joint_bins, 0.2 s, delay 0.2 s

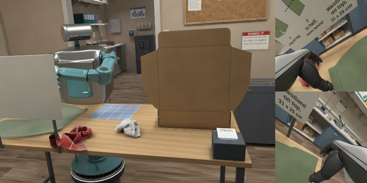R joints 91 45 -74 82 56 -74 49, 658 -303 150, -1 1 -100, 98 -20 -1, 75, tips 15 2 125, 21 91 125, 4 92 125. L joints 86 18 -75 92 40 -98 84, 588 74 119, 0 -1 -100, -95 -32 1, 75, tips 15 -2 125, 21 -91 125, 4 -92 125. Torso joints 255. Base. Camera 1639 870 536, -93 -26 -27, -25 97 -7

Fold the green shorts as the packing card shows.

121 116 121 103 126 148 124 168 128 131 128 128 126 128 128 126 128 121 126 123 120 122 138 129 167 128 125 128 128 130 128 128 129 128 128 128 128 128
